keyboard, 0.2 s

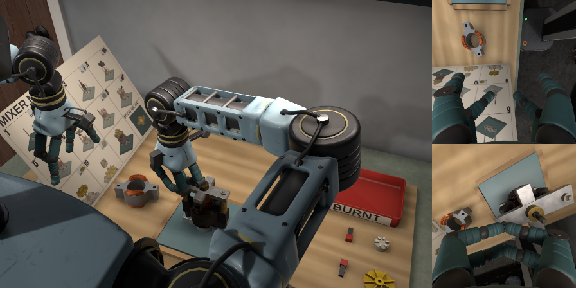R -88 635 626, 0 100 1, 65 0 -76, 0, tips 19 -8 109, 19 9 109, -19 5 108, -19 -6 108. L -315 569 655, 1 100 -1, -39 0 -92, 112, tips 19 64 132, 19 -71 129, -19 -24 131, -19 24 131. Base. Camera 780, -1 64 77, 100 1 0

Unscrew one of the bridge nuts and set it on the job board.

R> a2 w4 e13 z5 thumb 0 -6 2 index 0 6 2 middle 0 5 2 ring 0 -5 2
